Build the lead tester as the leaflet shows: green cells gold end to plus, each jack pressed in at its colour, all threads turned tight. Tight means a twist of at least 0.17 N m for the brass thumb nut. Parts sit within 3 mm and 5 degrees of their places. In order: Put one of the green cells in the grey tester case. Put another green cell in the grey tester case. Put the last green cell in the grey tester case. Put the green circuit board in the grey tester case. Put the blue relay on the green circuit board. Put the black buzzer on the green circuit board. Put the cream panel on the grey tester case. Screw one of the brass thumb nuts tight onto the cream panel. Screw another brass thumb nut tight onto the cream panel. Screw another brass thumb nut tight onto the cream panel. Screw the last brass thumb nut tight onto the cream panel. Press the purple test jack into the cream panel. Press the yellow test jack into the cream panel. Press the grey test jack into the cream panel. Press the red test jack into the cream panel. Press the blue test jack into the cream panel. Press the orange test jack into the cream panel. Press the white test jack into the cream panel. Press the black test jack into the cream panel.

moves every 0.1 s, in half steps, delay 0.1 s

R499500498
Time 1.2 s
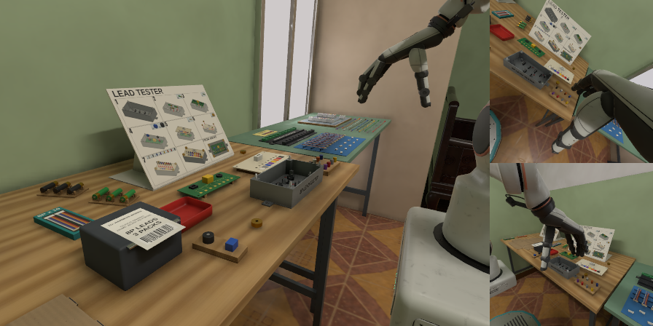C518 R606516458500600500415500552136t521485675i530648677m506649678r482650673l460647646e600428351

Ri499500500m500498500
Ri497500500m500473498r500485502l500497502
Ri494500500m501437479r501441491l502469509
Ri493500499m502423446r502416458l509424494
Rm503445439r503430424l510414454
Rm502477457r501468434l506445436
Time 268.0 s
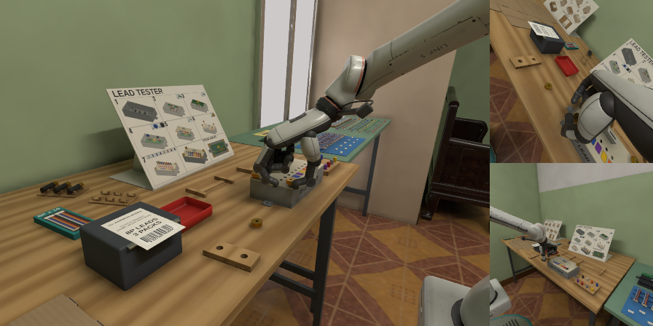C518 R526565406496600501400496506012t525543654i525591656m509562601r486559587l469557578e612463326

R553500537t499500500m500500503r500500503l500500502
R543502549t499498501r500500503l500500502
R523502549i500496499m500500502r500500503l500500502
R502504537i501489497l500500502
R473500508i501491498r500499502
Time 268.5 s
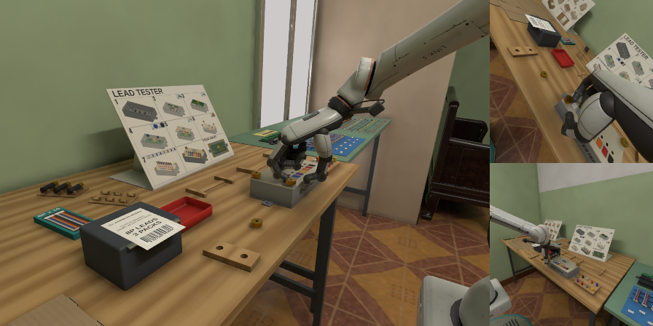C518 R533565417496600500400496506013t525542655i525592656m509562604r486559591l469557581e608463332

R452496483i500497500l501499501
R449496462i500500501m499500501r500499502l501499501
R459498450i500502500r500499502l501499501
R479498450l501499501
R498500463t505512497l501499501
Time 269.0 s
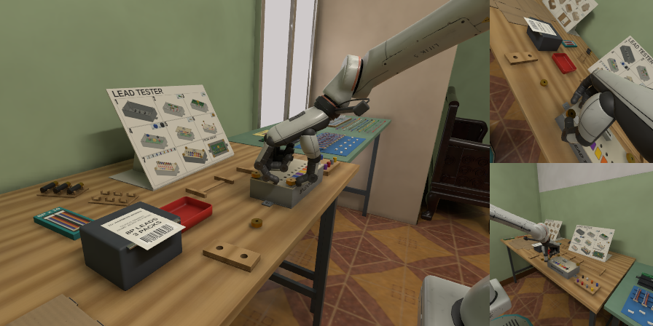C518 R524565408497600500400497506020t524535657i525591656m508562605r486557594l470556583e610463329

R526502490t502511496l500499501
R548502517t500504498l500500501
R551500538t499499500
R543502549
R523502549i500496499
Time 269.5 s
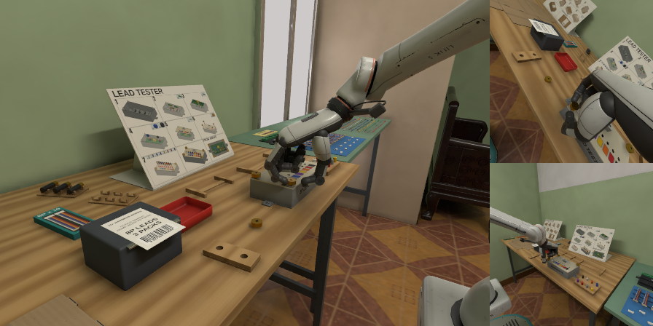C518 R532565412495600500400495506016t525543654i524600659m508562605r486557594l470556584e610463328

R502502537i501489497
R473500508t500499500i501491498
R452498483i500497499
R449496462i499500500
R459496450i500501500
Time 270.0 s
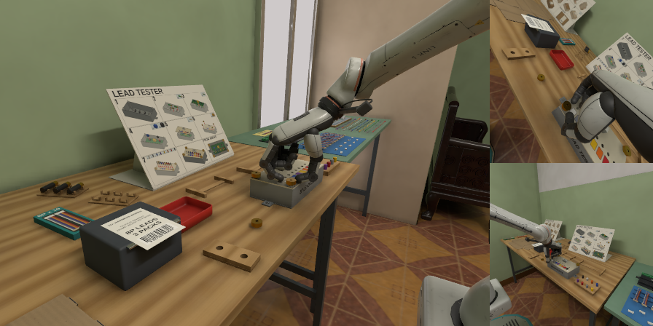C518 R526565413497600500400497506016t522538655i525590656m508562605r486557594l470556584e608463332

R479498450t503505499
R498502460t506511497
R525502491t503511497
R547500515t501504499
R551500538t499500500
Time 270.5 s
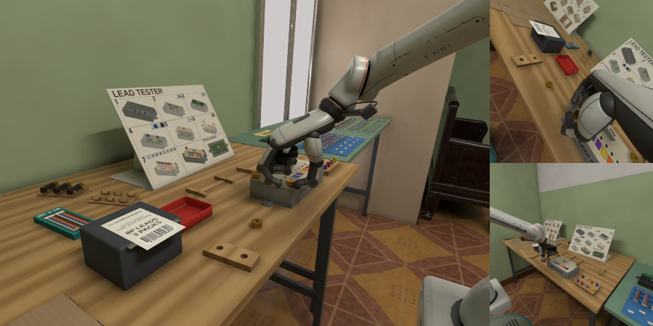C518 R529565407496600501400496506010t526545654i525591656m508562605r486557594l470556584e611463326

R543502549t499498501
R523502549t499498501
R503504535i501489497
R479500507i501491498
R465498487i500497500
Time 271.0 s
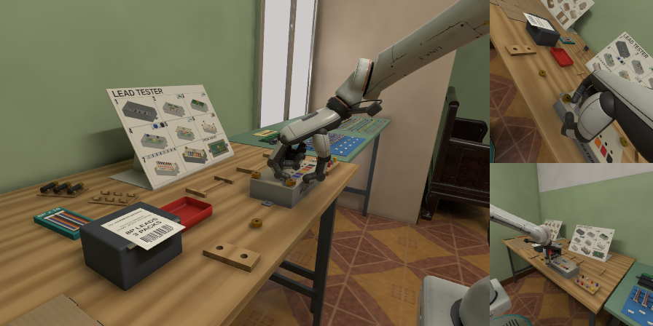C518 R531565416496600500400496506012t525542655i525590656m508562605r486557594l470556584e608463333

R476496486i500501500
hold
hold
R500500500
R495500496
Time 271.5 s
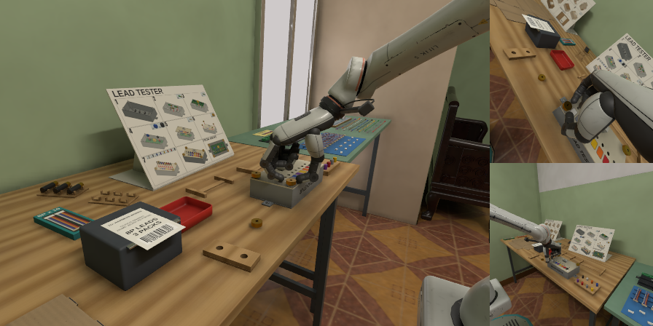C518 R528565415496600500400496506012t525543655i525591656m508562605r486557594l470556584e608463332

R478500476
R461498458
R472498454
R496500463t503511497
R526502490t501510497
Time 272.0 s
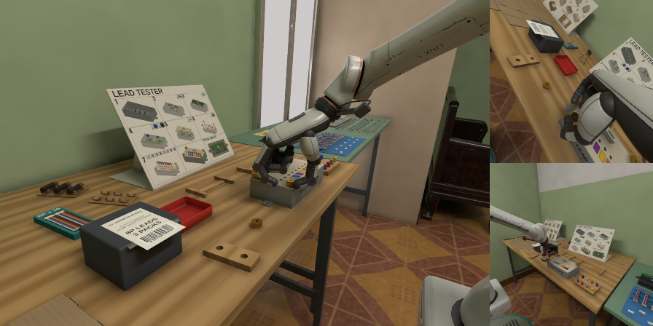C518 R524565406496600501400496506014t525541655i525591656m508562605r486557594l470556584e611463328

R548502517t500503499
R551500538t499499500
R543500549
R523502549
R501504536i500489497
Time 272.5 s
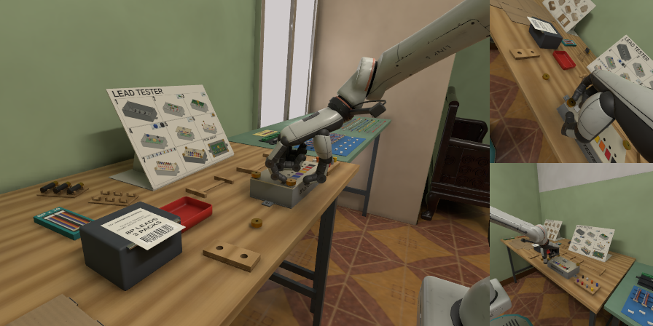C518 R533565415496600500400496506015t524543654i524597658m508562605r486557594l470556584e609463330

R474500507i500491498
R454496482i500497499
R449496462i500499500
R457498451i500501500
R479498450
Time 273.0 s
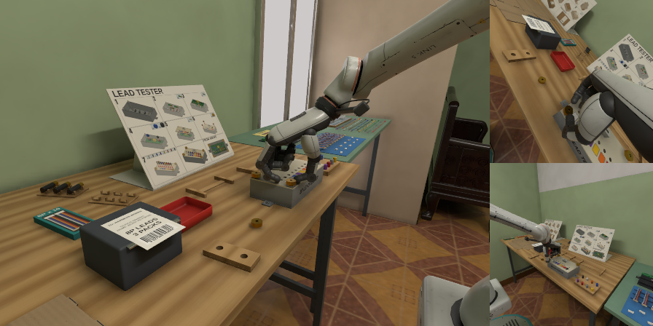C518 R525565411497600501400497506022t519533657i525590656m508562605r486557594l470556584e609463331

R497502461t506511497
R525502491t503511497
R548502517t502504499
R553500537t500500501
R543502549t499498501
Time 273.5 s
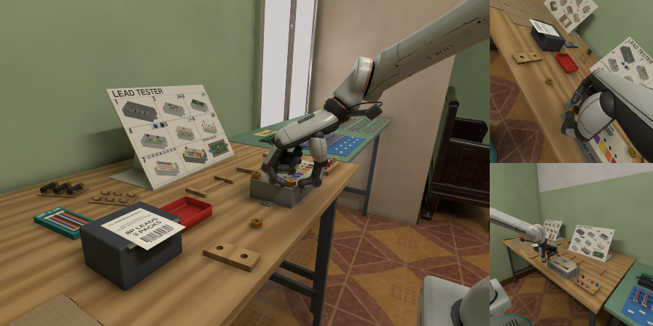C518 R532565411495600500400495506015t526544654i524599658m508562605r486557594l470556584e611463327

R523502549
R501502536i501489497
R473500508i501491498
R454498482i500497499
R449496462i499500500
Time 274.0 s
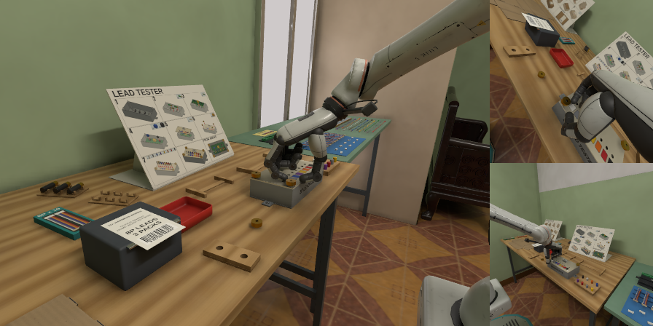C518 R528566415497600500400497506012t525543655i525590656m508562605r486557594l470556584e608463333

R459496450i500501500
R479498450
R497502461t505512497
R525502491t503511496
R550502516t501504498
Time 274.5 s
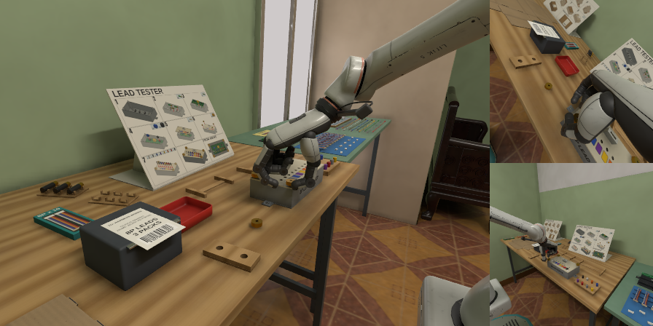C518 R526565406496600501400496506011t525544654i525591656m508562605r486557594l470556584e612463327

R554502539t500499500
R543502549t499497501
R523502549
R501502536i501489497
R473498508i501491497
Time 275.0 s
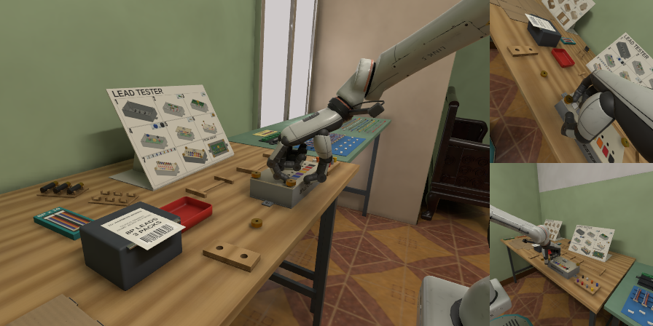C518 R532566417496600500400496506013t525542654i525591656m508562605r486557594l470556584e608463332

R454498482i500497499
R451498461i500500501
R459498450i500501501
R477498451
R497500461t505511498
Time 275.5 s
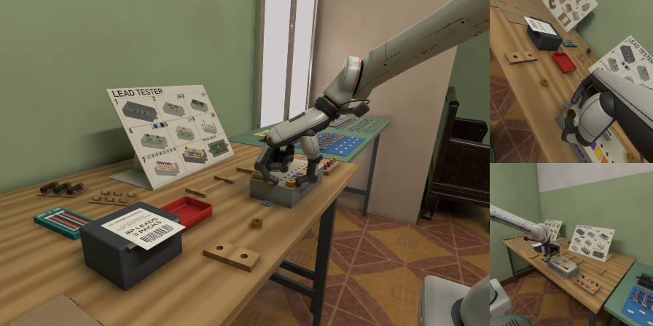C518 R524565408497600500400497506020t524535656i525591657m508562605r486557594l470556584e610463329

R525502491t502511497
R550502516t500504499
R554502539t499500500
R543502549t499498501
R523502549
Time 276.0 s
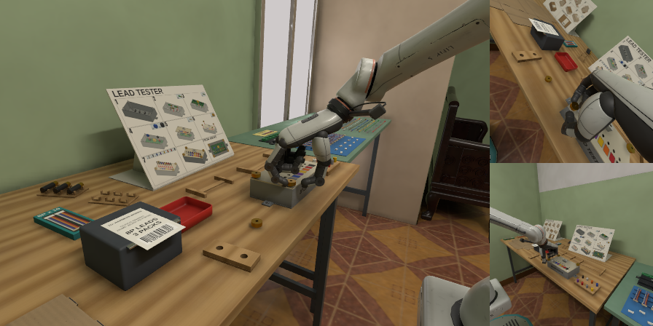C518 R532565412495600500400495506016t525544654i524600659m508562605r486557594l470556584e610463328

R503502535t500499500i501489496
R480500509t500499500i501491497
R465498487i500497499
R475498484i499500500
Ri500501501
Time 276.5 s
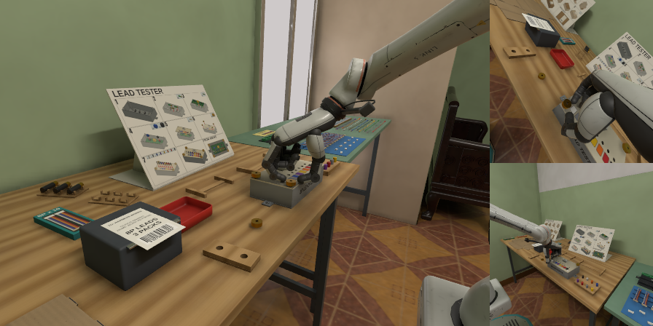C518 R528566415497600500400497506012t524542655i525590656m508562605r486557594l470556584e608463332

R500498500
Ri500501500
R496500497
R478498476
R460498456
R474498453
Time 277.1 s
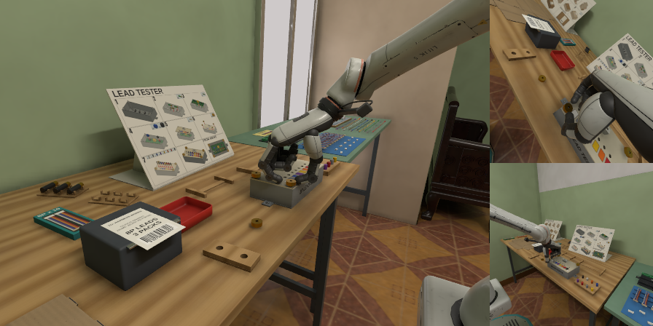C518 R526565412497600500400497506020t522535656i525591656m508562605r486557594l470556584e609463331

R496502463t504511497
R525502491t502510497
R548500517t500504499
R553500537t499499500
R543502549t499498501
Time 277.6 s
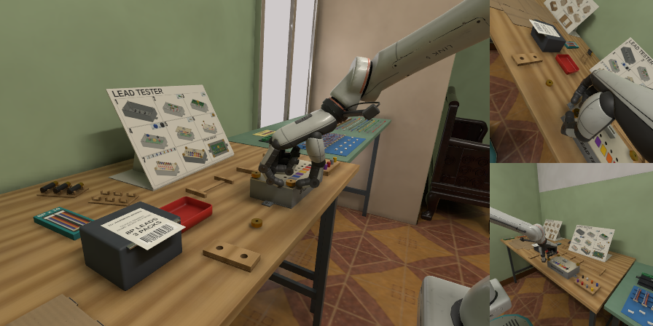C518 R530565408496600501400496506011t525545654i525592657m508562605r486557594l470556584e611463327

R523502549i500496499
R501504536i501489497
R474500507i501490497
R454498482i500497500
R449496462i500500501
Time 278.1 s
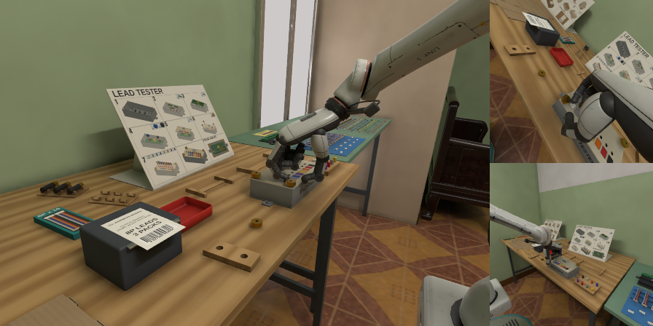C518 R530566416496600500400496506012t524542655i525590656m508562605r486557594l470556584e608463333

R457496451
R479498450i500501500
R498502455t509511497
R520504478t513514496
R543502513t506509497
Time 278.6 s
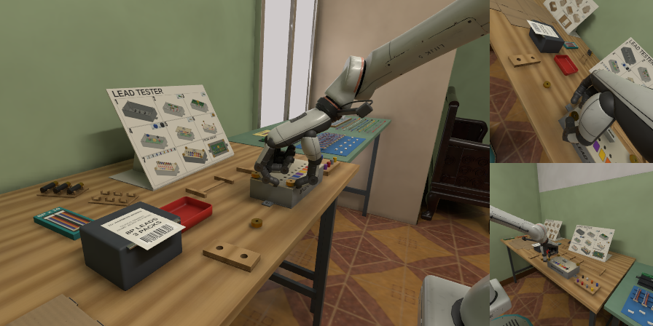C518 R525565406496600500400496506014t524541655i525591657m508562605r486557594l470556584e611463327

R553500537t500501500
R543502549t498497501
R523502549
R503502542i500489497
R475500512t499499500i501489496
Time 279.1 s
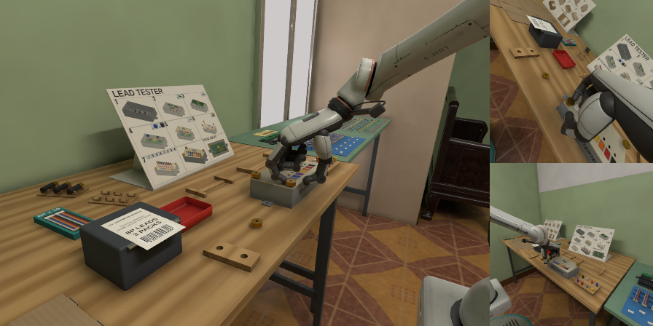C518 R533566416496600500400496506014t525543655i524595658m508562605r486557594l470556584e608463332

R454498482i500496499
R449496462i500499500
R459496450i500501501
R479498450t503505499
R497502458t508511497
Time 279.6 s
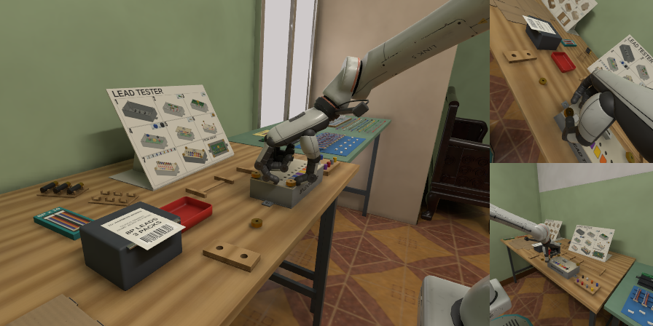C518 R525565410497600501400497506023t516532657i525591657m508562605r486557594l470556584e610463329

R515504490t510514496
R532500526
R528500526t500501500
Rt498498501
Rt498497501
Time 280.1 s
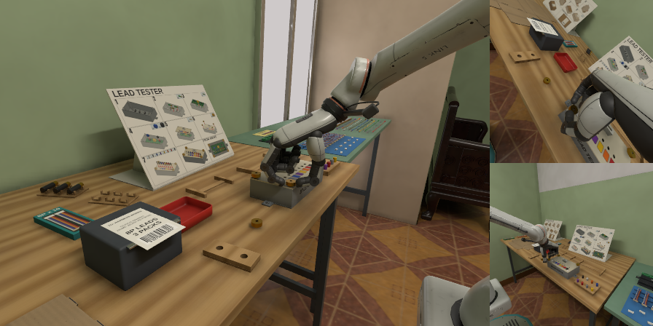C518 R529566410496600500400496506010t526545654i525591657m508562605r486557594l470556584e610463328

hold
R500498500
R498500505
R499502510
hold
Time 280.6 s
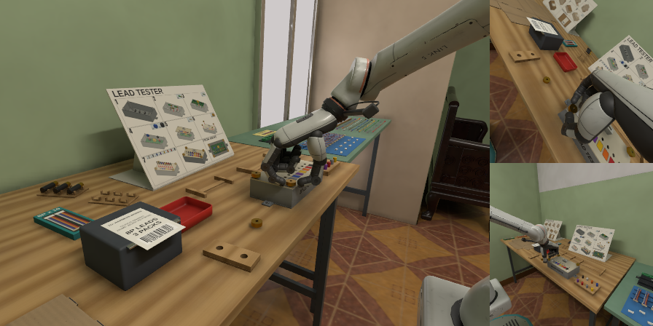C518 R528566411496600500400496506012t524543655i525591657m508562605r486557594l470556584e609463329

hold
hold
Rt500506500i500495500
hold
Rt500501500i501494500
Rt500503498i501497498
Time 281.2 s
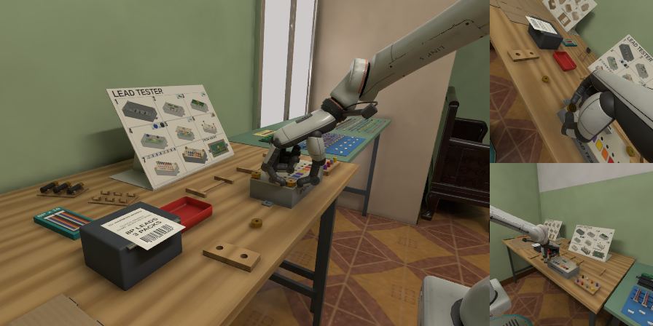C518 R528566411496600500400496506010t525543656i525587657m508562605r486557594l470556584e609463330

Rt501510495i502490495m500500497r500500496l501500497
Rt501518491i502484491m501500495
R500498500500506500500t502520491i503483491r500500496l501501496
R501498502500518500500t501521491i503483491m500500495r500500496l501501496
R501496502501526502500m500500496r500500496
R501496502501530502500i503483492m500500496r500500496l500501497
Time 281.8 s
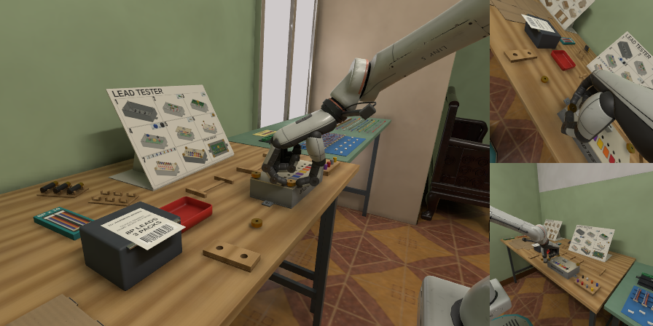C518 R528566411497600500402497518006t525546655i525585656m509562597r486557588l470557579e611463326

R502496503501532502500m500500496r500501496l500501497
R502498503501532502500m500500496r500501496l500501497
R504498503501532502500m500500496r499501496l500501497
R505498504501532502500t504519491m500501496r499501497l500501497
R505498504502532499500
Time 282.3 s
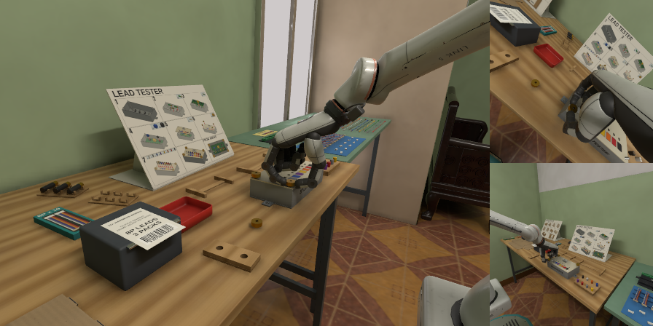C518 R528566410497600501410497543005t522547655i526585656m509562592r486558582l470558574e617465320

R505498504502532499500m500502498r500502498l500501498
R504498503501532502500
R503498501501534502500
R503498501500532500500r499502499
R503498501500530500500t506516493i502485493
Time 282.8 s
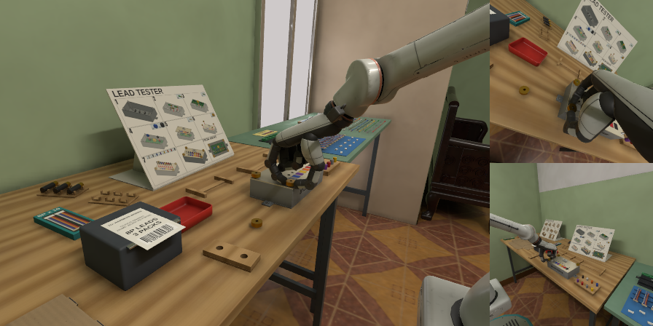C518 R529566411497600502427497569005t522547654i526585656m509564589r486560580l469560572e622466317

R503498498502532499500t506514494i502487494m500500499
R503498498502532499500t507516492i502486493
R503498501500528500500t508518491i502483491
R503498501500520500500
R502500499500498500500i502484492
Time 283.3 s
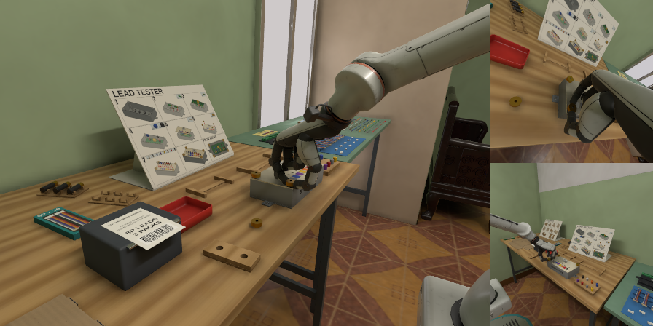C518 R529566411499600503447497585006t521547654i526585656m509564588r485561579l469560572e624466319

R502498499m500500501
hold
hold
hold
R502498499500514500500
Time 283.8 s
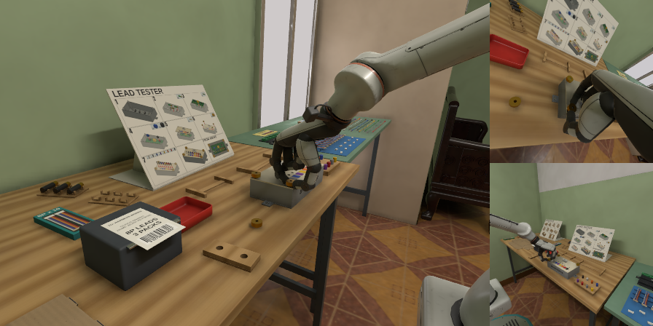C518 R529566411499600503445497583006t522547654i526585656m509564589r485561579l469560572e624466318

R503496498501524502500
R503496498501518502500
hold
hold
R503496498497512499500
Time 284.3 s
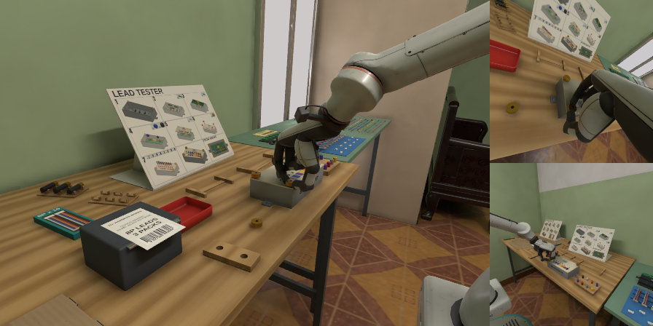C518 R529566411498600504454496589006t522547654i526585656m509564589r485561579l469560572e625466319

R503496498498522501500
R503498498500518500500t508518492
hold
hold
Rt506514494i502488494
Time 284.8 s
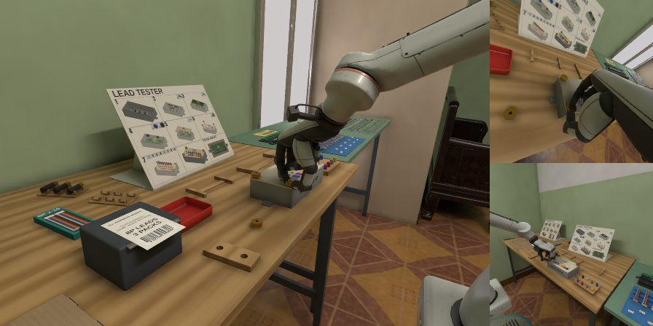C518 R529566411499600504463496593006t523547654i526585656m509564589r485561579l469560572e624466321

Rt502505498i501495498
Rt500499500i499500500
Rt500499500i500501500
R502496499t500498500i499501500
R502496499t500498499i500502499
R502496499t500496500i499504499m500499502r500499502l500499502
R502494499t501496500i499504499m500499508
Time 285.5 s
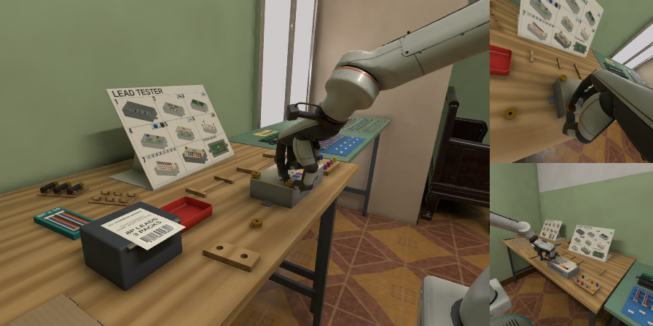C518 R529565411499600503464496593011t522544654i525589656m509564589r485561579l469560572e625466321

Rt502498500i499503500m500497511r500497508l501497507
Rm500498510r500498505l502496506
Rt501500500i500500501m500500508r501496506l501498507
Rr501498505l501499505
R500496500t500499500l500501504
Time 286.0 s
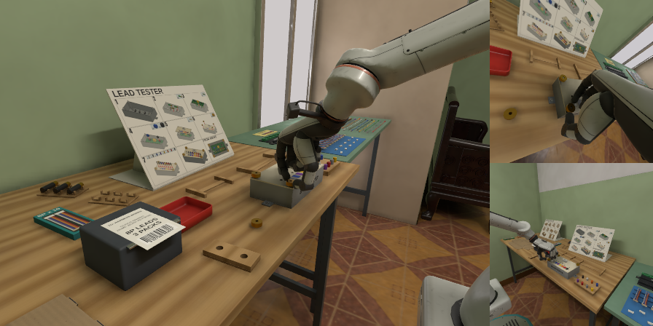C518 R529565411499600503464496593014t524541654i524593657m509562603r486556588l469555581e625466321

R500482500m500500501r500500503l501500503
R496470493r499501502
R479476470r499501502
R460492444t500501501
R447510429m500500501r500501501
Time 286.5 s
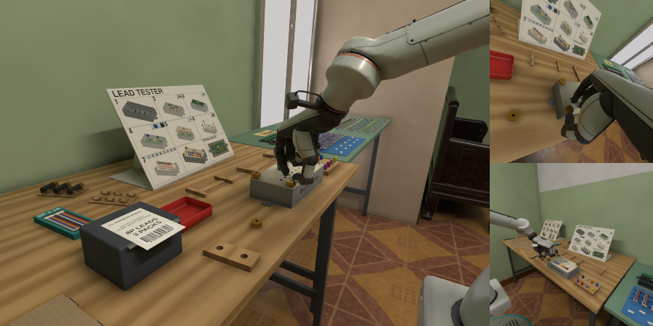C518 R525560404499600504464496593015t524541654i525593657m509562605r486557593l470555585e628466322

R445524425
R452536438
R465544453t500499500
R481542474
R493532488
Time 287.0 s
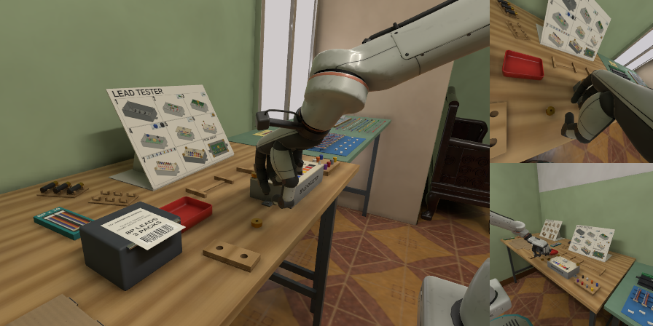C518 R514568390499600505464495593014t524541655i525592657m509562606r486557593l470555585e622464330

R498518497
R500504500
hold
hold
hold
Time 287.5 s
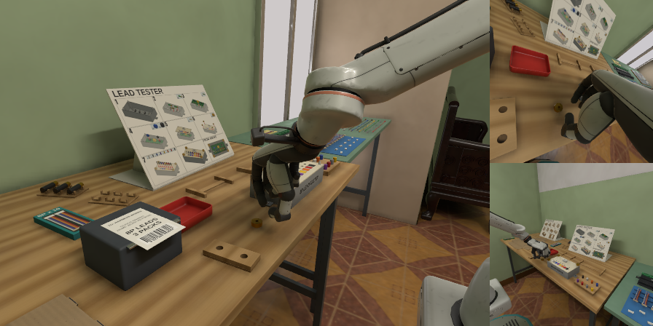C518 R514572389499600504464496593015t524540655i525592657m509562606r486557593l470555585e621464330

hold
hold
R485506494
R469514490498500501500
R472524490
R483532494
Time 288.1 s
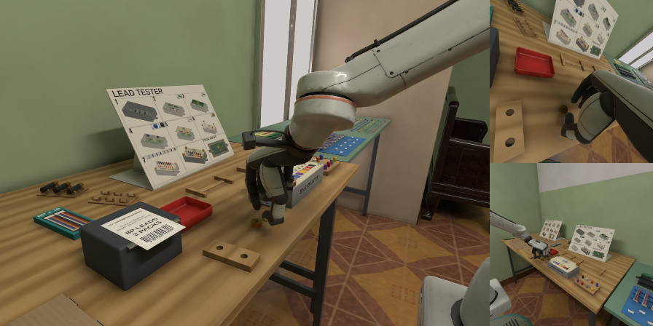C518 R509575387499600503464497593015t524540655i525592657m509562606r486557593l470555585e615463332

R491530496
R499522498
R503510501
hold
Ri499501500
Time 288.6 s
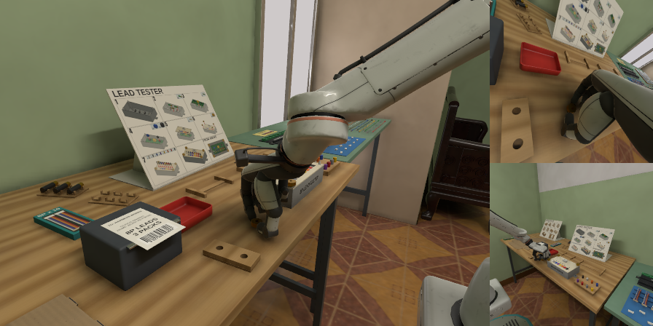C518 R508579387499600503464497593015t524540655i524593657m509562606r486557593l470555585e612463333

Rt500503500i500497500
Rt500505500i500495500
hold
Rt500503500i501495500
Rt500502500i501495500
Rt500498500i500499500
Rt500500499i500498499m500500498r500500499l500500499
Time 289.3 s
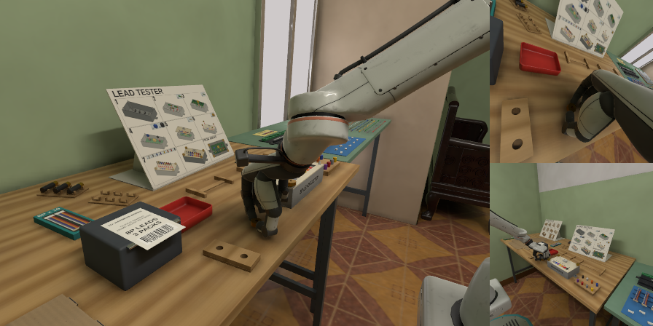C518 R508579387498600503464497593008t524545655i525587657m509562606r486557593l470555585e612463333

Rt501503498i501496498m500499495r500500496l500500496
Rt501505498i501495498l501500496
R500500500m500500495r500500496l501501496
Rt500506498i500494498m500500495r500500496l501501496
Rr500501496
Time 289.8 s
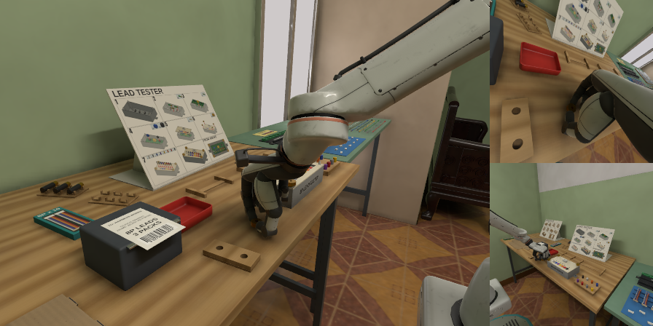C518 R508580387498600503464497593007t525545654i525585656m509561598r486557588l470556579e612463333

Rm500500496r500501496l500501497
R502496499i501495498m500500496r500501496l500501497
R502484499
R502466503500498500500t501505499m500501496r499501496l500501497
R507444508
